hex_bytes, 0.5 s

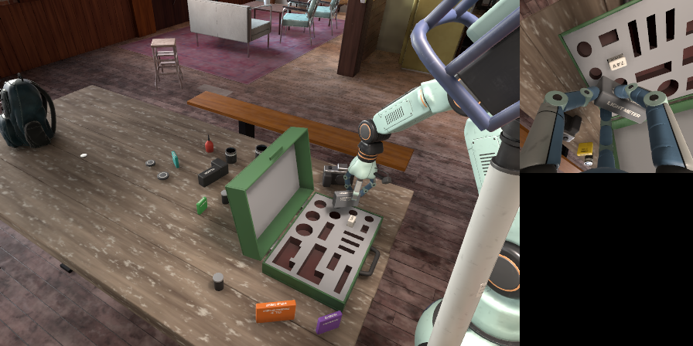R 342 764 899, -5 100 -1, -99 -5 -15, 25, tips 0 -19 145, 19 11 145, -18 10 146. Base. Camera 921, 1 60 80, 100 -1 0

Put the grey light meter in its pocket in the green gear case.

966BB5921856846021ED38008008007F28048008018117F4800800800
